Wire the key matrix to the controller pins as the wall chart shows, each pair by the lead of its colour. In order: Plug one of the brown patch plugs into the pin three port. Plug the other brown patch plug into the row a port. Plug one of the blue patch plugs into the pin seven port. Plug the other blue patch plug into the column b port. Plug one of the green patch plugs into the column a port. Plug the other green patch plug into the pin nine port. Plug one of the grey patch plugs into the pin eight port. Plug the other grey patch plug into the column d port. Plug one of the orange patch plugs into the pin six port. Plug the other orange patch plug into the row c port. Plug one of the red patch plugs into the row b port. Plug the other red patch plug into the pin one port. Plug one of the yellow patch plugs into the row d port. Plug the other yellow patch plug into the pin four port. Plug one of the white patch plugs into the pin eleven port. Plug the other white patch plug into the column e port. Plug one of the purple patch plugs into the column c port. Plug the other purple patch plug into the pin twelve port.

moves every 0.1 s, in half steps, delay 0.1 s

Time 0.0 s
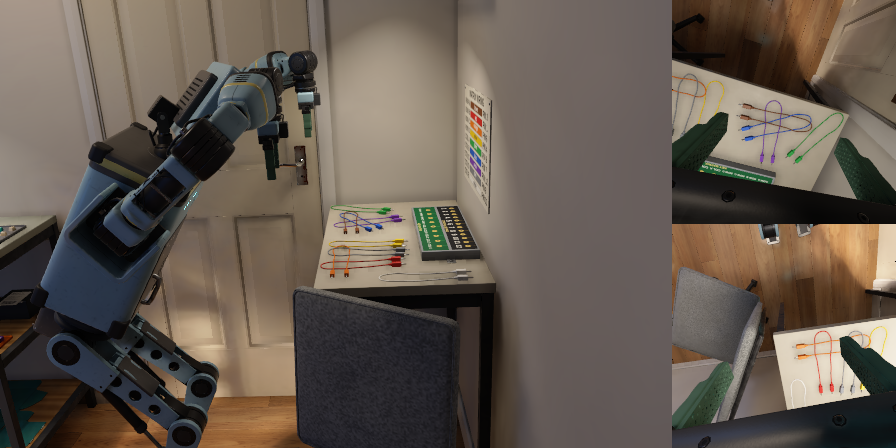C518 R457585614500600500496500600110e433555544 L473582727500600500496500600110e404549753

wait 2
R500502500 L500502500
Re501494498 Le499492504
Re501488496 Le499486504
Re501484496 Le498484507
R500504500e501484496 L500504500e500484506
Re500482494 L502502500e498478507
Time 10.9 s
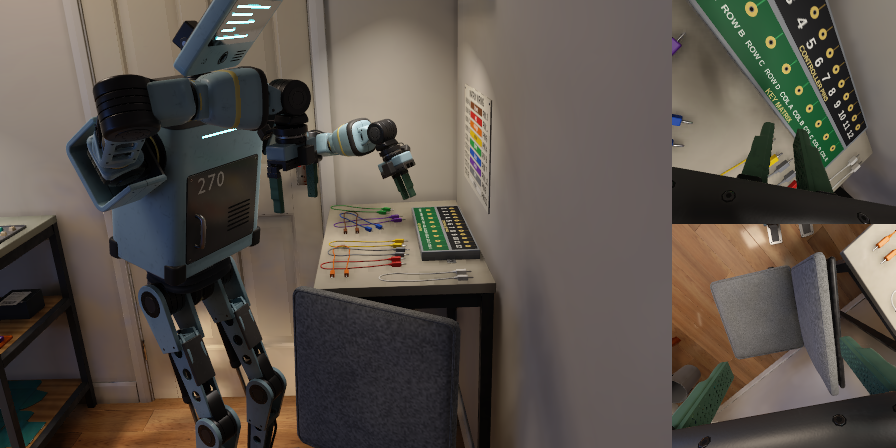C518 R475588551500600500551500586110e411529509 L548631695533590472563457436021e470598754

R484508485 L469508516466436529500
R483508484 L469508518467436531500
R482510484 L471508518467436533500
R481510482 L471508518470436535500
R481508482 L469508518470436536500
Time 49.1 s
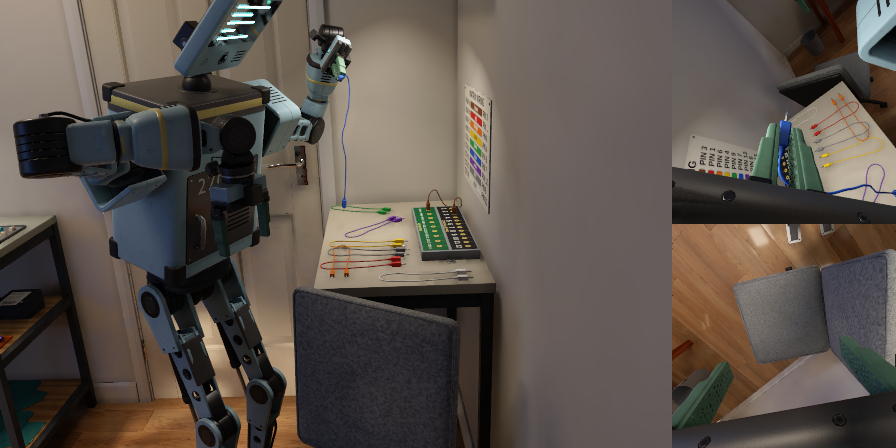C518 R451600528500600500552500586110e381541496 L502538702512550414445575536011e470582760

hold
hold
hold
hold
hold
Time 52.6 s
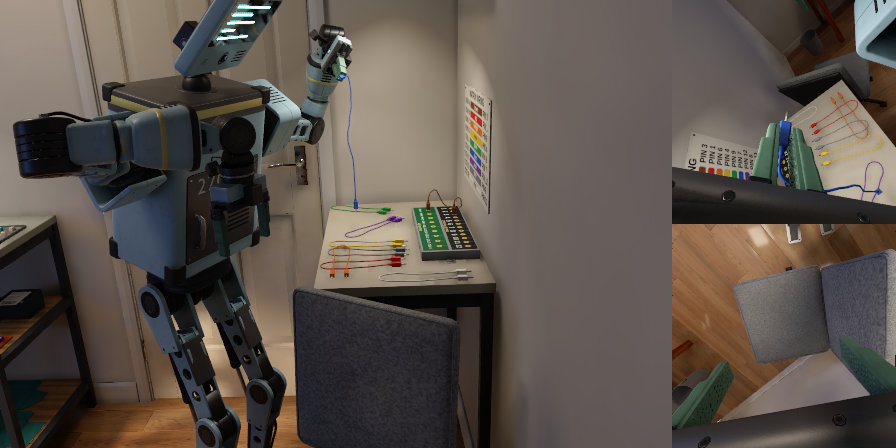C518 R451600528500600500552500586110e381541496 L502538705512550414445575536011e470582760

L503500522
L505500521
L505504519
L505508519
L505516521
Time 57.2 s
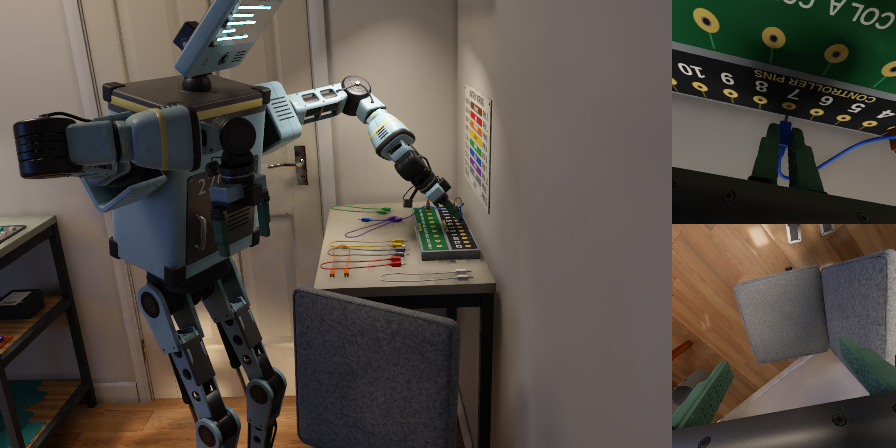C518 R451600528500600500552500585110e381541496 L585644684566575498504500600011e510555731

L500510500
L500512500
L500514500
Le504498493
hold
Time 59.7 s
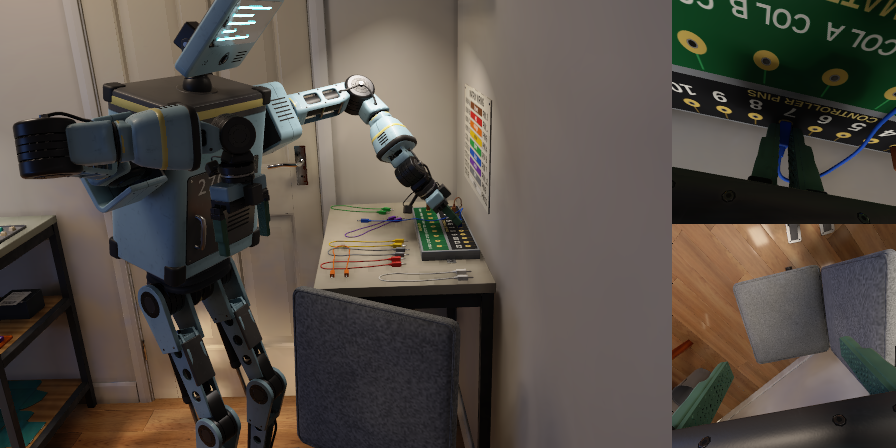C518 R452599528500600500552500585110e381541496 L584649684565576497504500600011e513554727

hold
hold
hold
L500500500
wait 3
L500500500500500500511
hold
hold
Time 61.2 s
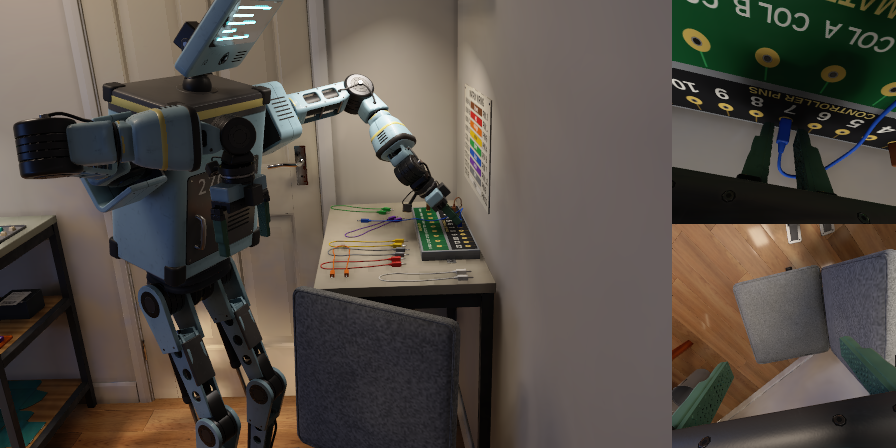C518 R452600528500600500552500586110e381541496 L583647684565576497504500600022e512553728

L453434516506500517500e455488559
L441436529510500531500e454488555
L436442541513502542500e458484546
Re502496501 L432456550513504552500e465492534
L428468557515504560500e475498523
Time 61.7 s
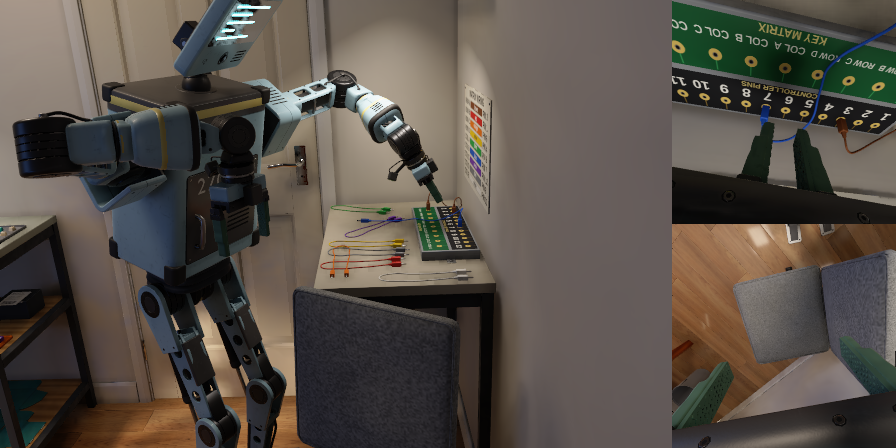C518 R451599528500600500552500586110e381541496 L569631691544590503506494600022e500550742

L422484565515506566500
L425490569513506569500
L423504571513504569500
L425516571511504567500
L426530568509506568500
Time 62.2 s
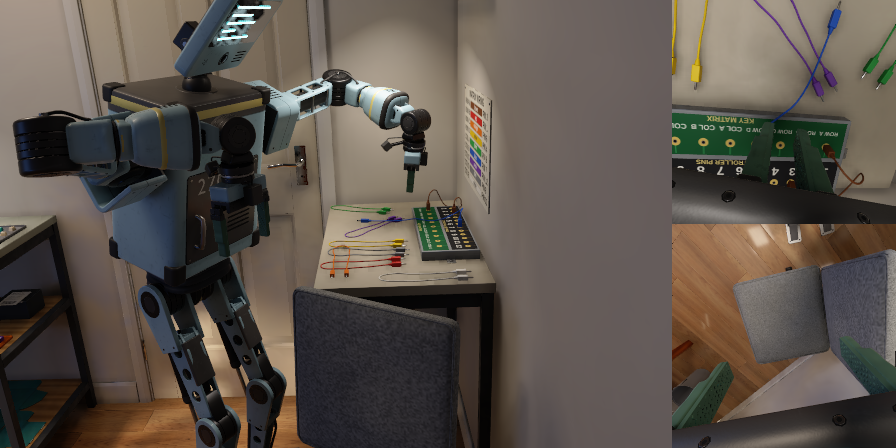C518 R451600528500600500552500586110e381541496 L548628708484598512517490598022e497549745

L428542566508506566500
L430552557505504561500
L436558547503502553500
L447556534504502542500
L460548522503502526500
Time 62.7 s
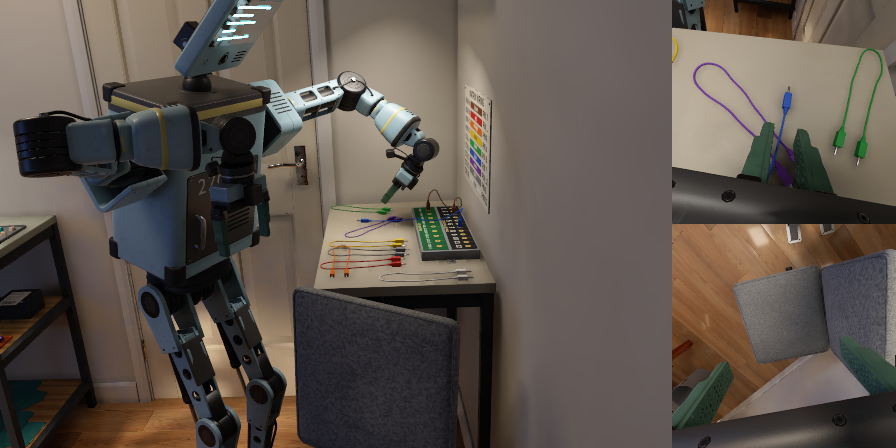C518 R451600528500600500552500585110e381541496 L529641724435574517524498597022e507551736

L474534513501500514500
L487516505
L496506501
hold
L500500500
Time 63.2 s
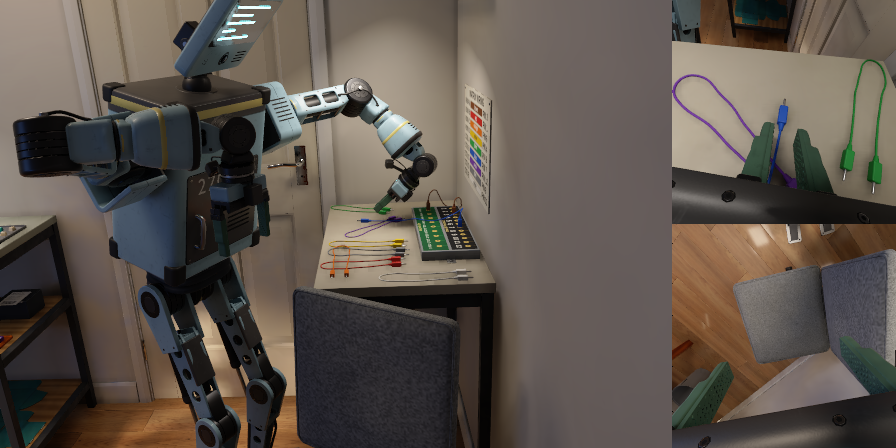C518 R451600528500600500552500586110e381541496 L524647726428567518525500597022e511556731

L494502501
L479510505
L465518509
L460526512
L465530509
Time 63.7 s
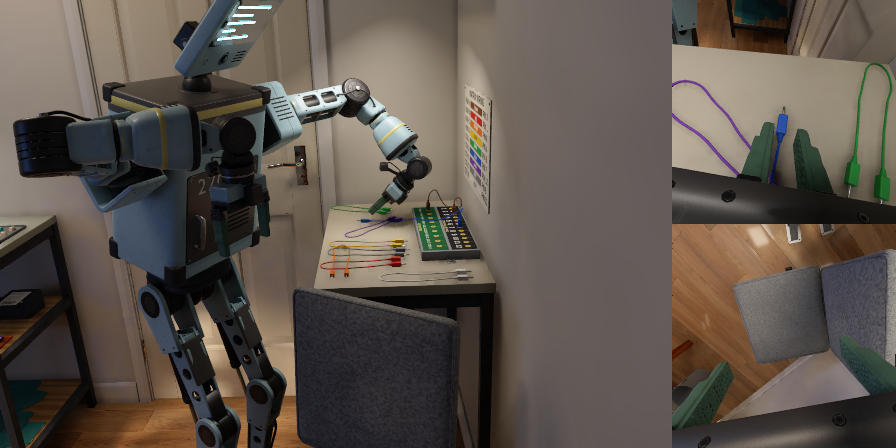C518 R451600528500600500552500586110e381541496 L518650727428567518525500597022e509556734

L477530506
L488526503
L496520501
L500512500
L502506500
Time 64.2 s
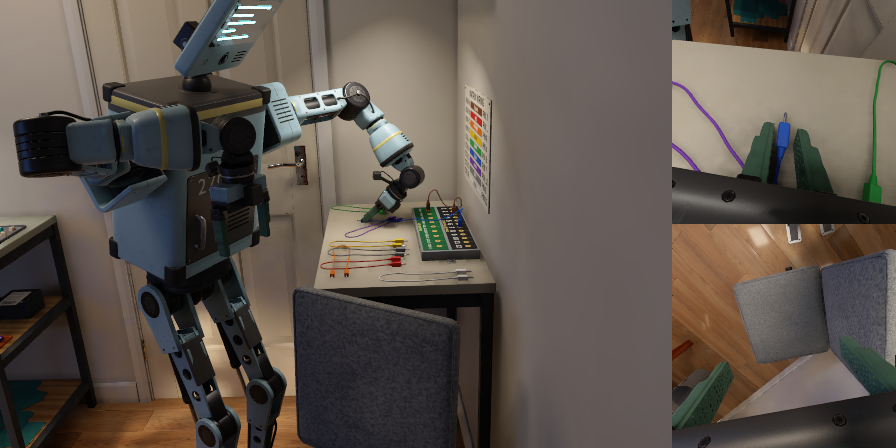C518 R451600528500600500552500585110e381541496 L514657728428567518525500597022e508559735

L502504500
hold
hold
L500504500500498500478
hold
L500504500500500498500
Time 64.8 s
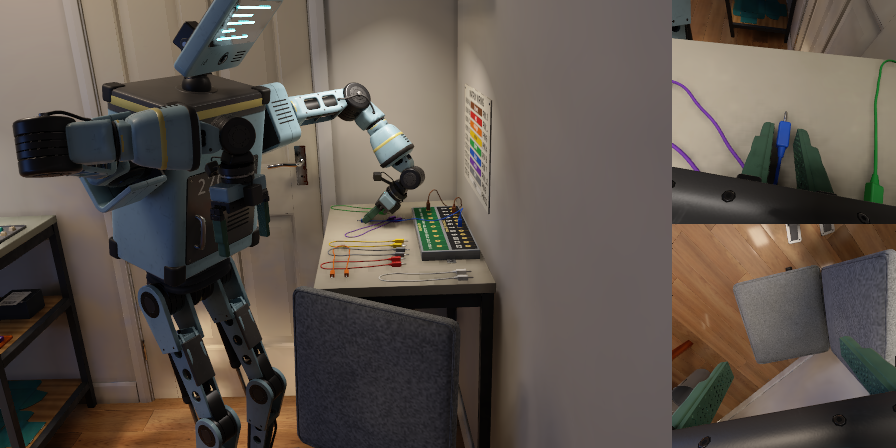C518 R451600528500600500552500585110e381541496 L514657728428566518524500597019e509560734

hold
hold
hold
L504484499500500494500e489484513
L509464494499500486500e470476536
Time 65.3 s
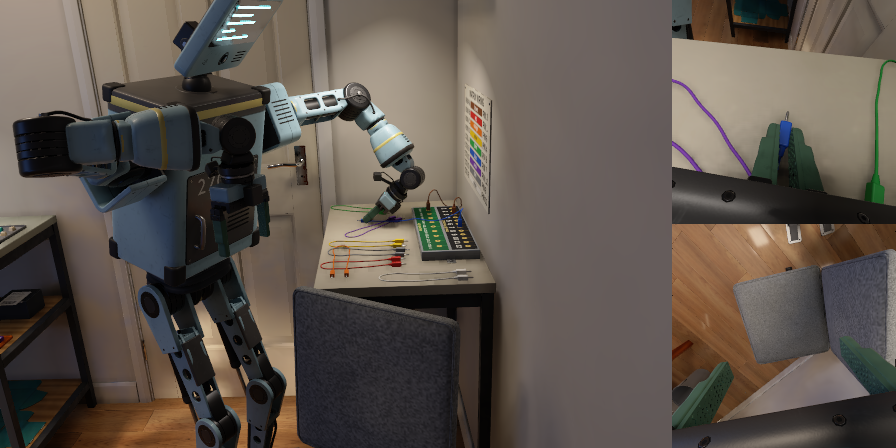C518 R451600528500600500552500585110e381541496 L514657728428567518524499597011e509560734

L521458478497498474500e446494563
L532462465498498461500e426536581
L551466448497498449500e423566571
L565468432495496439500e443570545
L574468424494494437500e468546520
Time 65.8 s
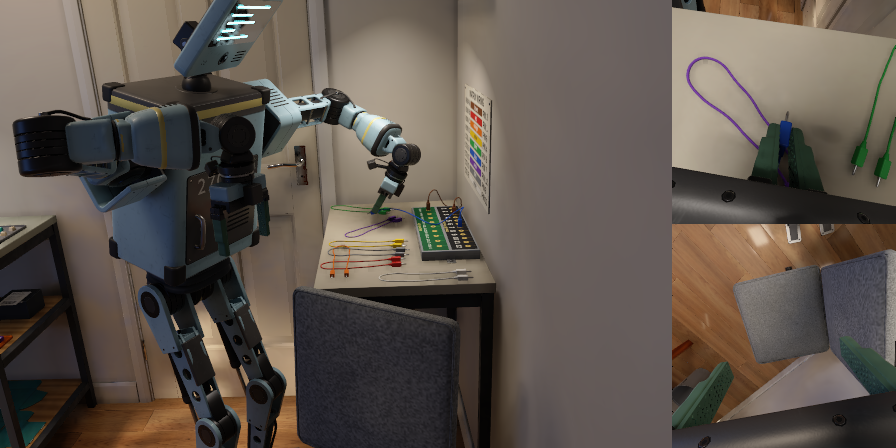C518 R451600528500600500552500586110e381541496 L524647718456589516521493597011e493564750

L578470416492494436500
L578474416490496436500
L578478418490496436500
L580484418488494435500
L578488418485496434500
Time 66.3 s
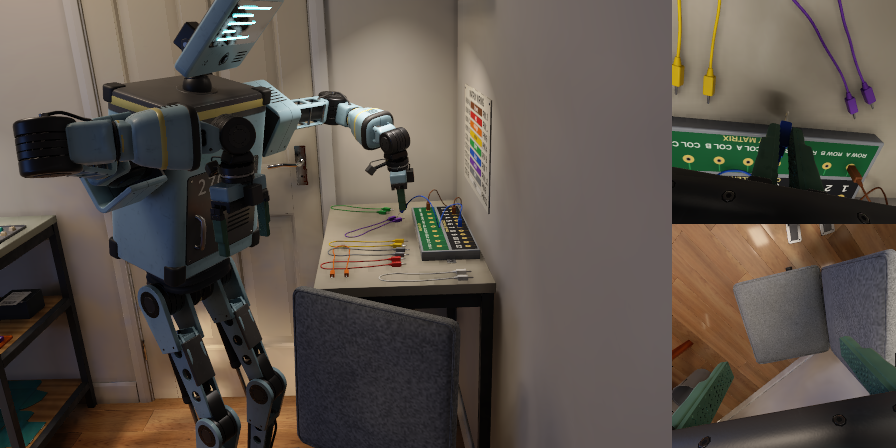C518 R451600528500600500552500585110e381541496 L546639696515598509510490599011e492566751

L574496426486498437500
L566506434485498442500
L551518450486498454500
L534530471488500468500
L519526487494502483500
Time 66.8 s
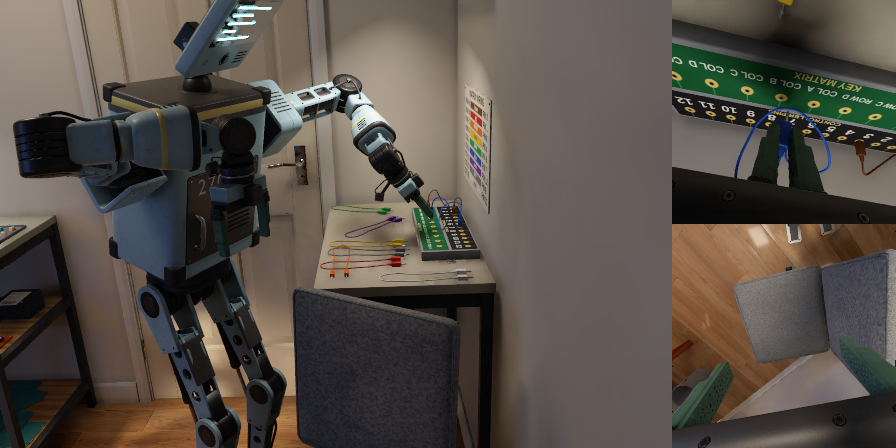C518 R451600528500600500552500585110e381541496 L563640679562578499503498600011e504553739

L505514497499500494500
L500504500
hold
hold
hold
L500502502
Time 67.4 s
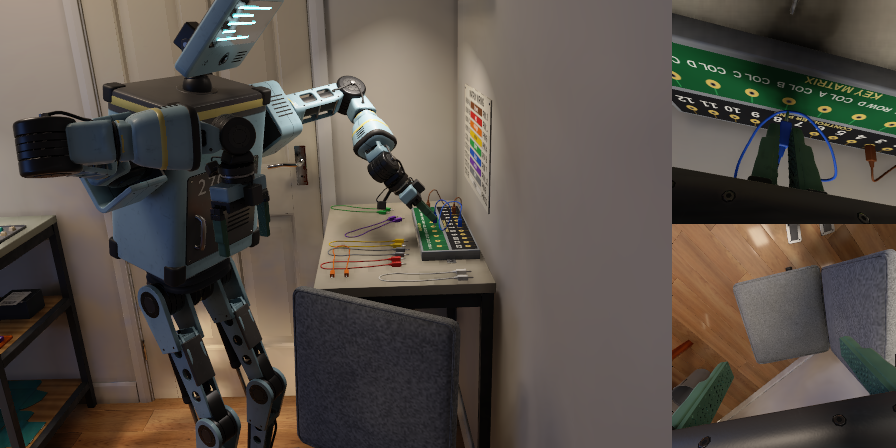C518 R451600528500600500552500586110e381541496 L565642678566575498503500600011e506555737

L500502502
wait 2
L500506500
L498510499
L498510499
L500512500
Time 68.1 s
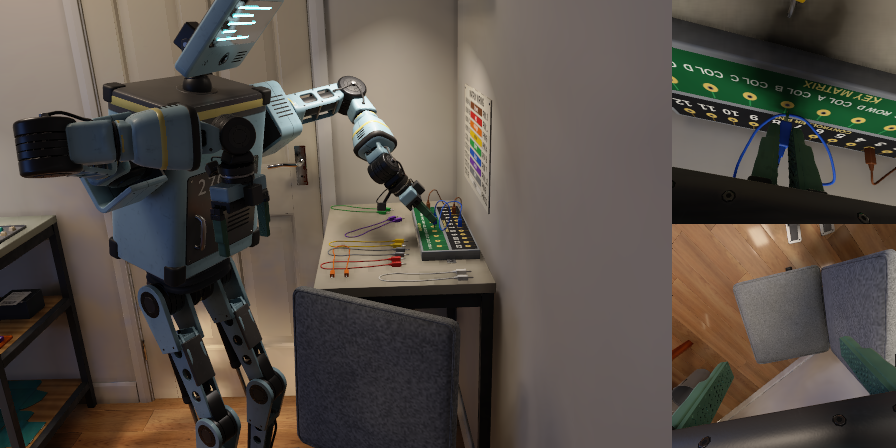C518 R451600528500600500552500585110e381541496 L565644678566575498503500600011e507555736

L500512500
L500512500
L500512500
L500512500
hold
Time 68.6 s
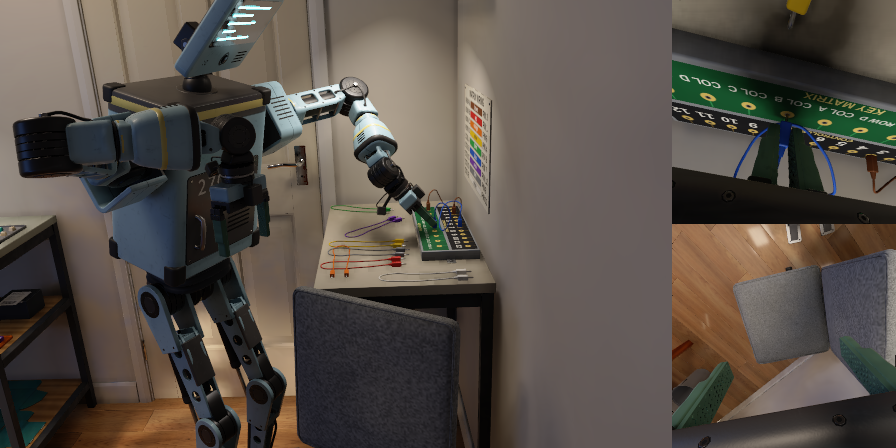C518 R451600528500600500552500585110e381541496 L565647678566575498503500600011e508556734

hold
hold
L500512502
L500520502500502502500
L500524502499500504500
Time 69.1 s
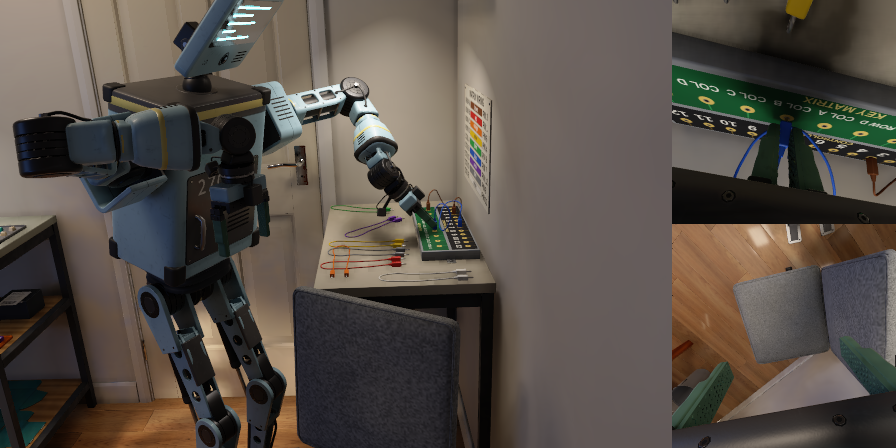C518 R451600528500600500552500586110e381541496 L565648678567575498503500600011e509556734

L500528502500500506500
L500532502
L500540502501500510500e516498475
Le515496478
hold
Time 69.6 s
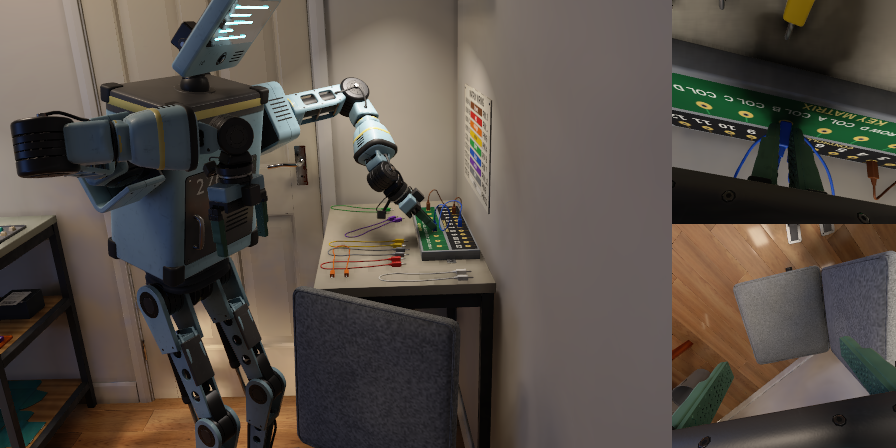C518 R450600528500600500552500586110e381541496 L565649678567574498503500600011e510556732

L500530502500502508500e508500490
L500520502e506492490
L500510502500502506500e502490493
L500502500500500502500e500492500
L500500500500500502500
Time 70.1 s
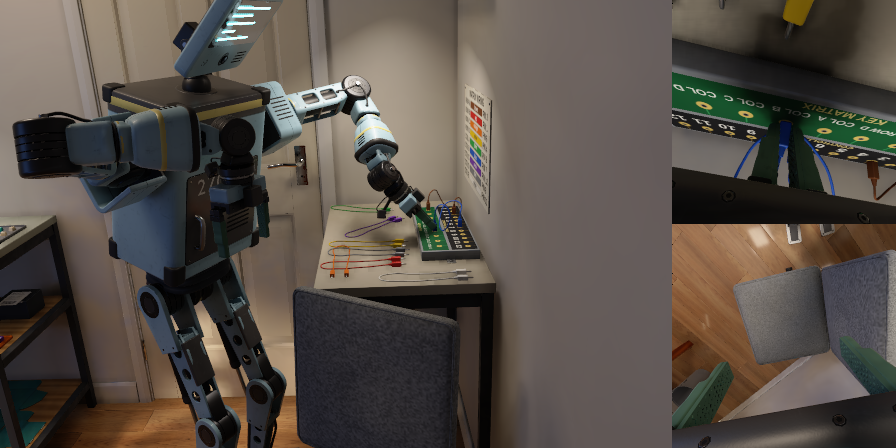C518 R451600528500600500552500585110e381541496 L565649678567574497504500600011e510554731

hold
hold
hold
L500500500500500500511
hold
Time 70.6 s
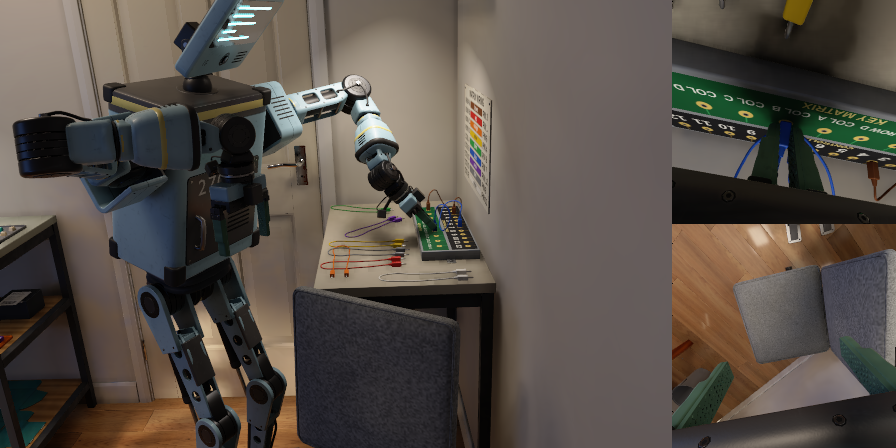C518 R451599528500600500552500585110e381541496 L565649678566575497504500600011e510554731

L500500500
hold
L498498500
L488482503
L477466506498498500500
L469454514490488501500
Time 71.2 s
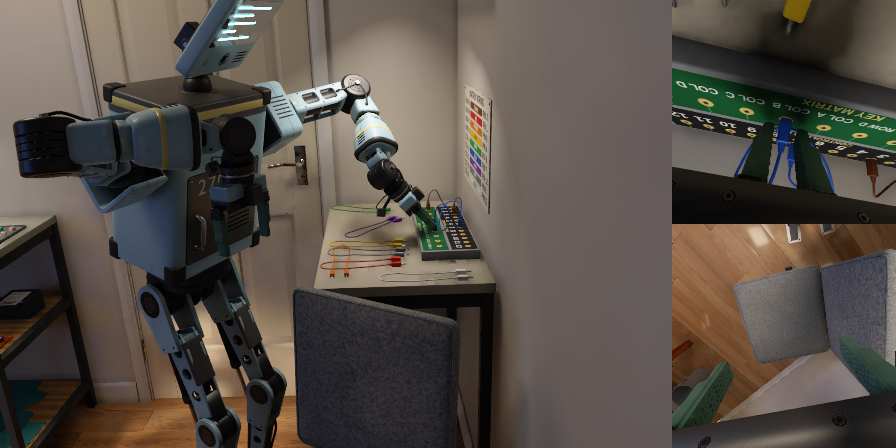C518 R452600528500600500552500585110e381541496 L564647678566575497504500600022e509553733

L463450524480480501500
L465456525474476503500
L471470526474476503500e408612575
L478480526476478502500e414600553
L479482530476478502500e424574534
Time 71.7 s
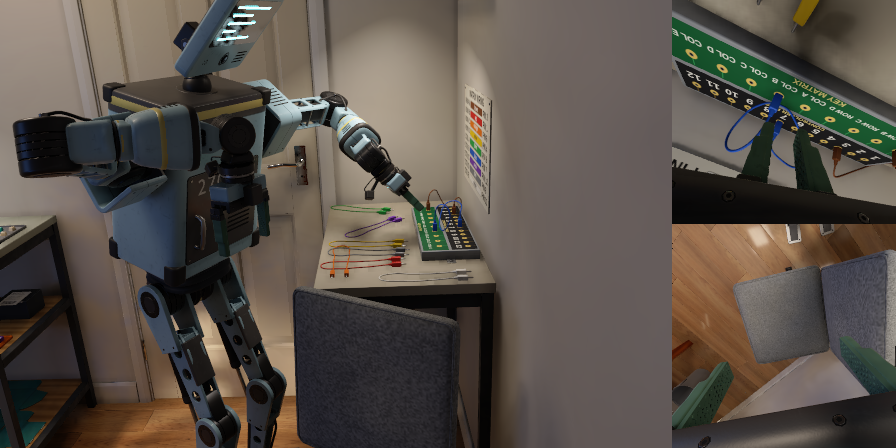C518 R451600528500600500552500586110e381541496 L555635683566575495487519597022e489570753

L477480533474476503500e428554526
L471478547466466504500e406564528
L462478563456458505500e379580520
L459480574448452507500e366580509
L458484579447450509500e373568495
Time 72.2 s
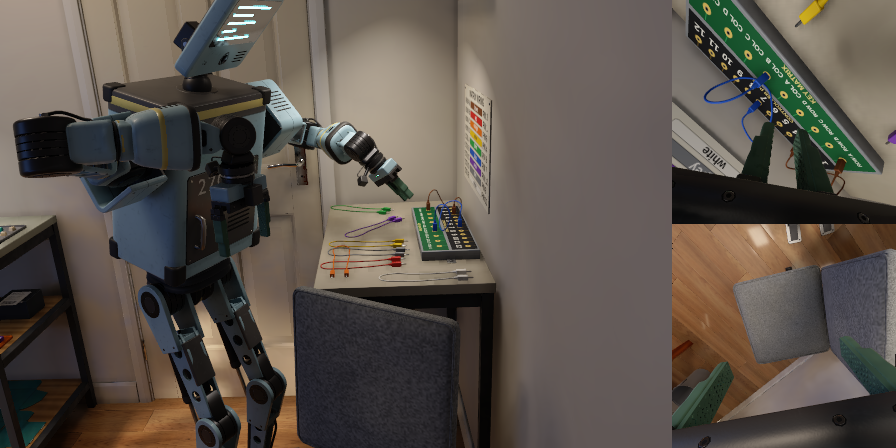C518 R452600528500600500552500585110e381541496 L547629695566575490459546579022e463590760

L459492581447450511500e377560486
L457498583445448512500e389546477
L460502585445448512500
L461506584448450513500
L461512582446450516500
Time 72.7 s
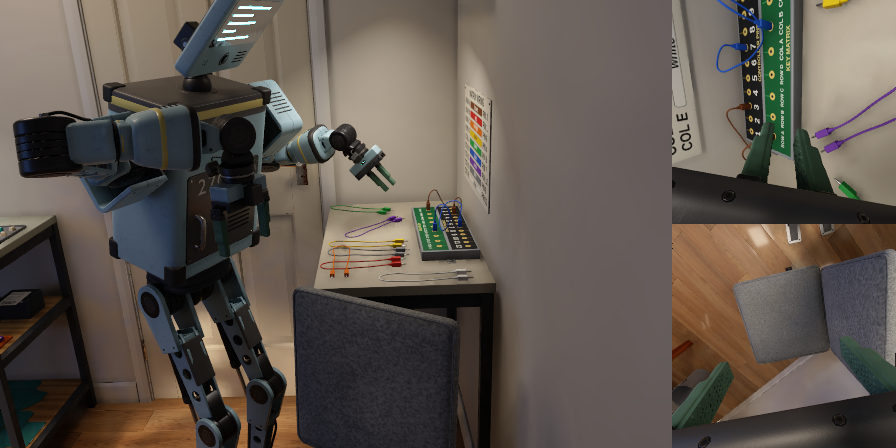C518 R451600528500600500552500585110e381541496 L535627717565574483428567519022e430605755

L463516582446450516500
L466520579447450518500
L468526576447448520500
L469534574447448520500
L474538568447450520500
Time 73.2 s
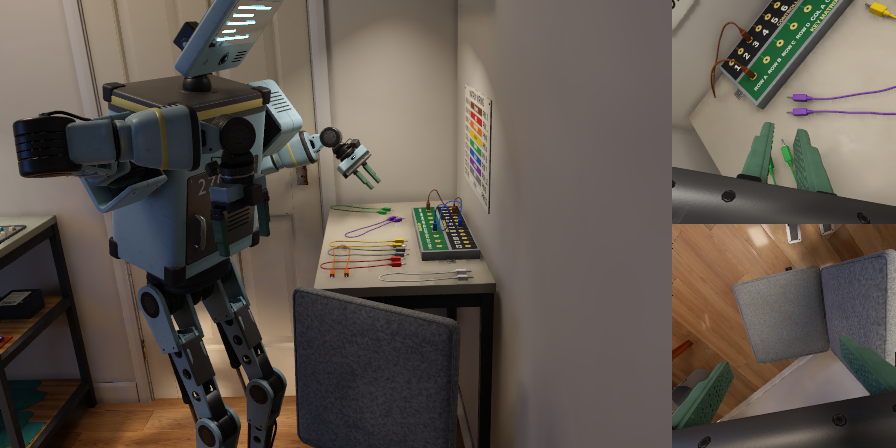C518 R451600528500600500552500585110e381541496 L524632739563574476427547451022e416612746

L483544556450452521500
L492548541455458520500
L502544522467468515500
L508538508480480509500
L509526502491490504500
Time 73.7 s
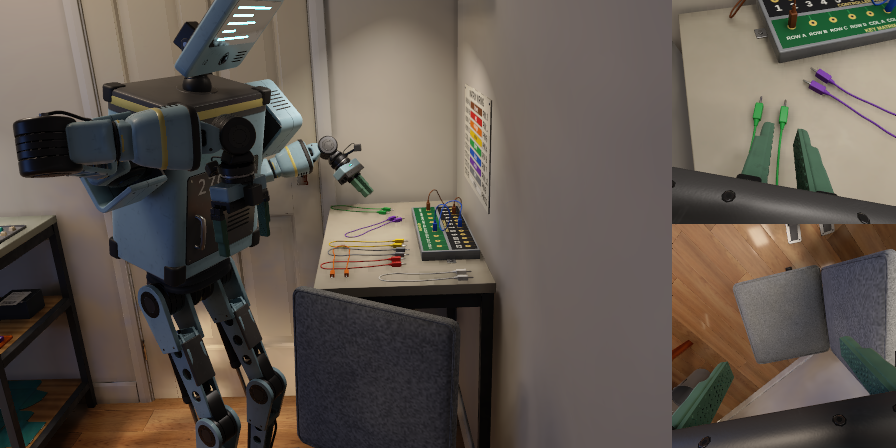C518 R451600528500600500552500585110e381541496 L520643752562572470452505412022e415617742

hold
hold
hold
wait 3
L500498500
hold
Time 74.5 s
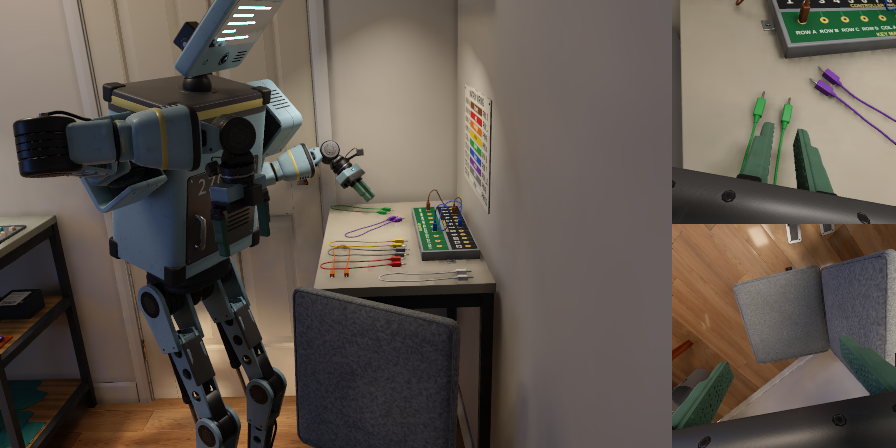C518 R451600528500600500552500585110e381541496 L521647753562572469456500410022e416619741

hold
hold
L516508490500502500500
L530516480500504500500
L534526479500504500500
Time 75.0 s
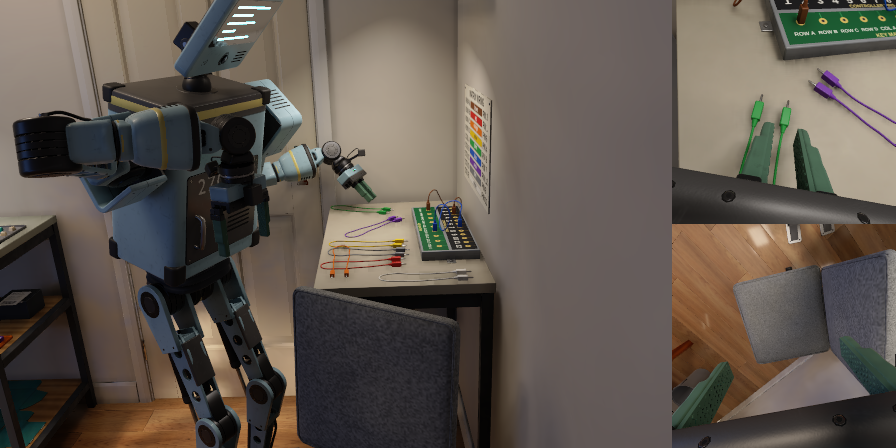C518 R451600528500600500552500585110e381541496 L523647751562572469455500411022e417619741

L530532480500504500500
L521532484
L513530493
L505522497
L502516500
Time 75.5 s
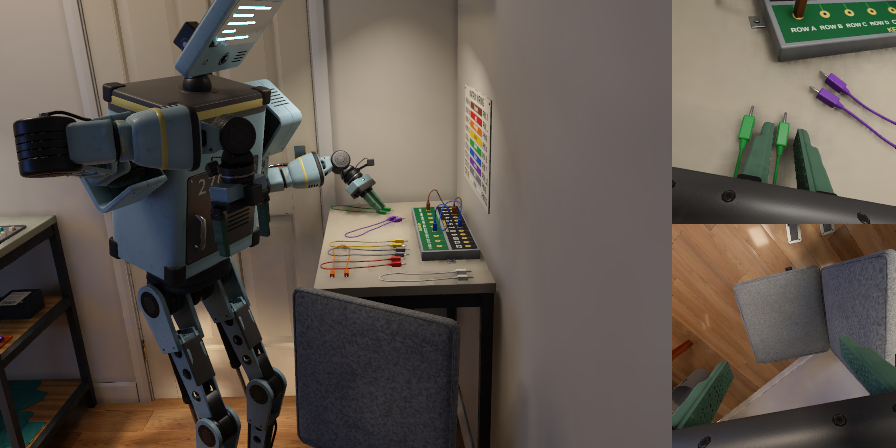C518 R451600528500600500552500586110e381541496 L529656747561572467453500412022e423622740

L500510500
L500504500
hold
L500500500500500502478
hold
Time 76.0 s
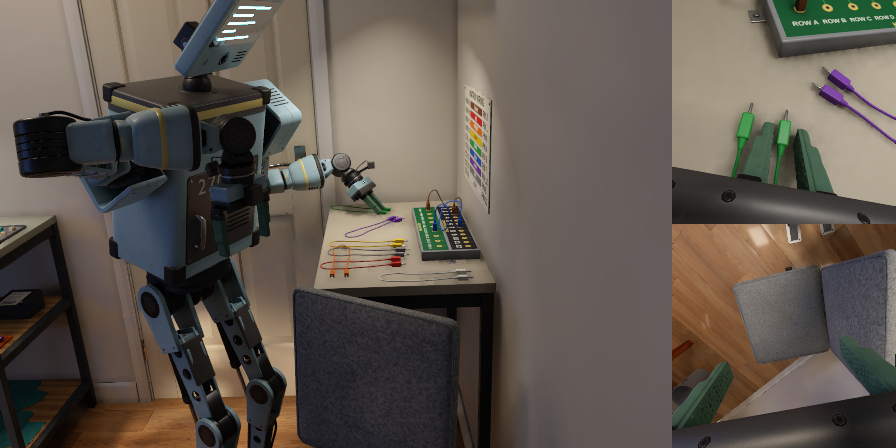C518 R451600528500600500552500586110e381541496 L530657747561572467453500412022e424623740

hold
hold
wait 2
L500482498501504498500e494488510
L499462494507508494500e491482515
L498454484522520488500e486484512
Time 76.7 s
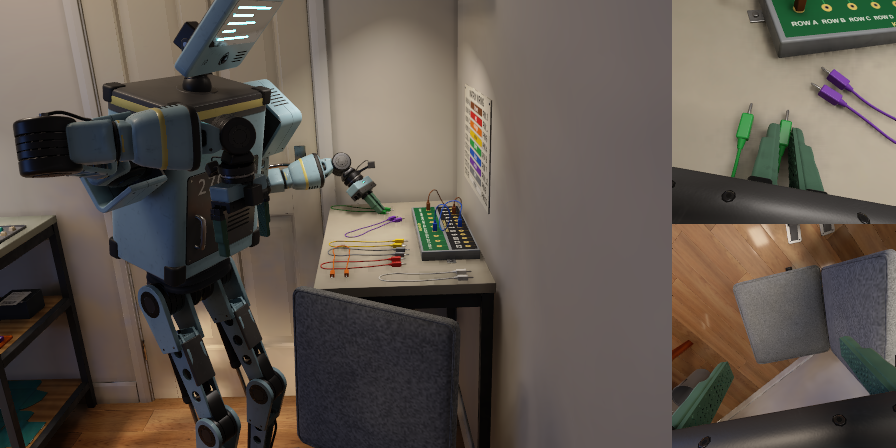C518 R451600528500600500552500585110e381541496 L530656747561572467452501412011e423622741

L499454471537534482500
L504454458548544478500
L510456448552548477500
L517460444554550476500
L520464441554550478500
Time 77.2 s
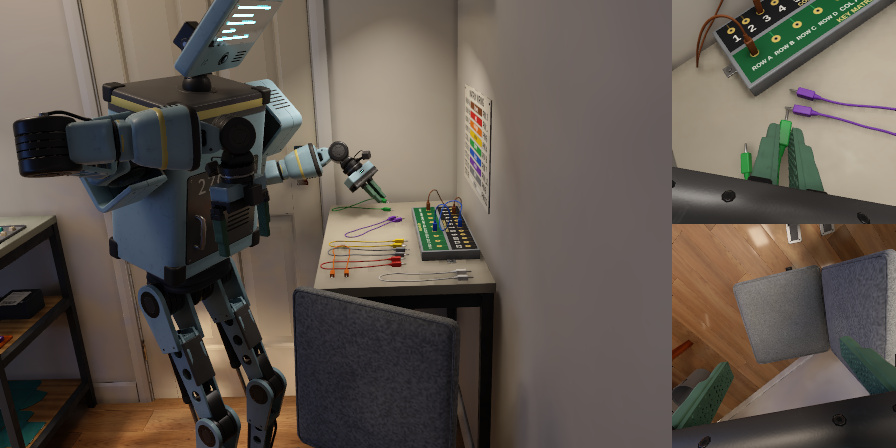C518 R451600528500600500552500585110e381541496 L530643738563573473430538440011e421617744

L524470438555550480500
L529470437555550480500
L531474436555550480500
L535476435555548482500
L539480434556548484500e575458535
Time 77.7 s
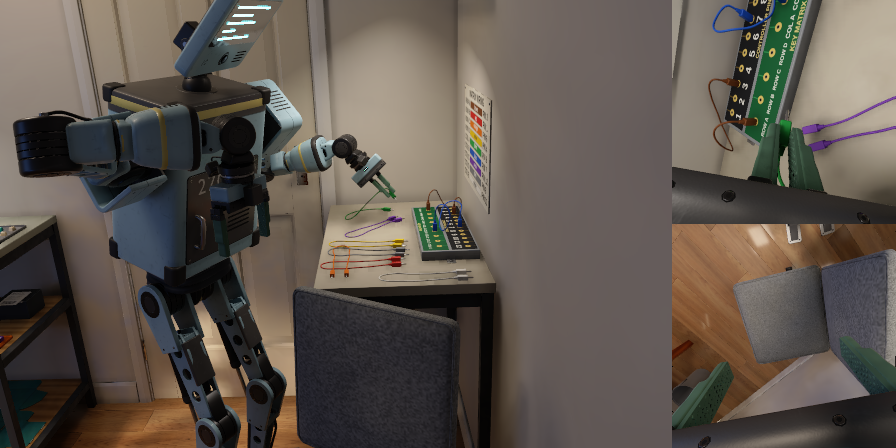C518 R451600528500600500552500585110e381541496 L538635721566573481427568506011e429611752

L541482434554548486500
L544486437555548488500
L546488439557548488500
L549494440557550488500
L551498442557550490500
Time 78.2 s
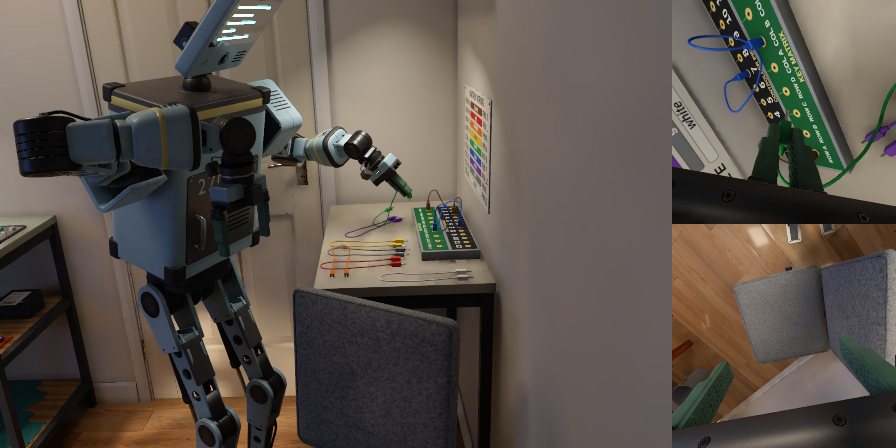C518 R451600528500600500552500585110e381541496 L550630704568572489454554570011e454598759

L552504446558548492500e621406488
L549512450558546492500
L538528462550540494500
L527542475538532496500
L513548486520518499500
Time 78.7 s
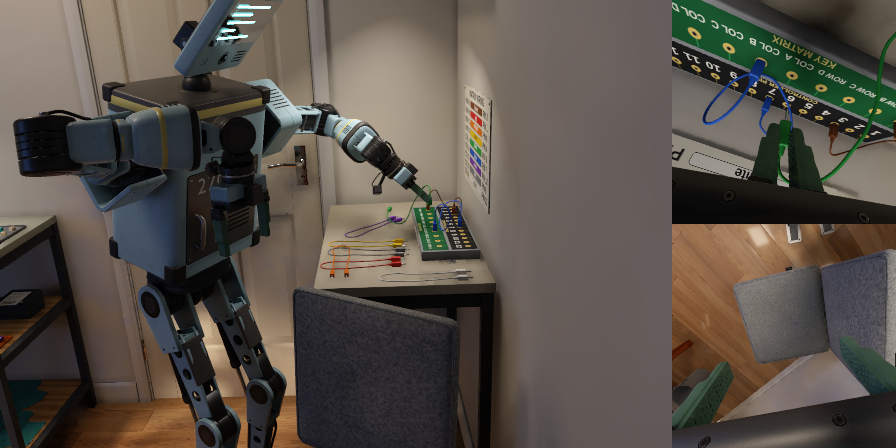C518 R452600528500600500552500586110e381540496 L563633690570571497496509600011e485573755

L503546495e540464469
L498528500e517490485
L498510500
hold
hold
